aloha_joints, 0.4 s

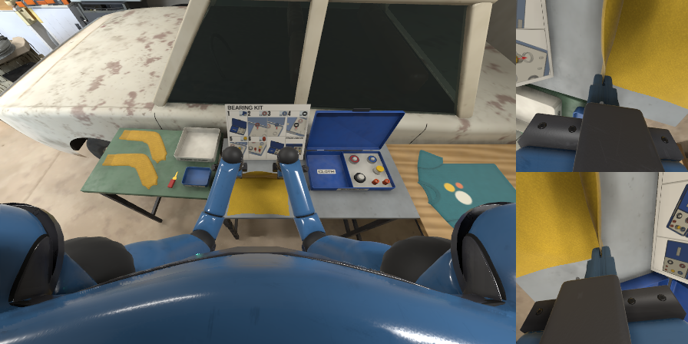R joints -15 8 103 -4 -98 -75, 512 -112 90, 23 0 -97, 97 -2 23, 2. L joints -18 9 102 -4 -98 -75, 514 92 90, 23 0 -97, -97 2 -23, 2. Torso joints 739. Base. Head 0 60. Camera 96 0 828, 50 0 -87, 0 -100 0
[-0.309, 0.155, 1.777, -0.067, -1.710, -1.303, 0.02, -0.268, 0.137, 1.800, -0.064, -1.717, -1.303, 0.02, 0.739, 0.000, 0.000, 0.000, -0.002, 1.048]

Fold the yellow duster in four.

[-0.403, -0.092, 2.044, -0.133, -1.621, -1.222, 0.04, -0.359, -0.114, 2.067, -0.134, -1.624, -1.219, 0.05, 0.738, 0.000, 0.000, 0.000, -0.002, 1.048]
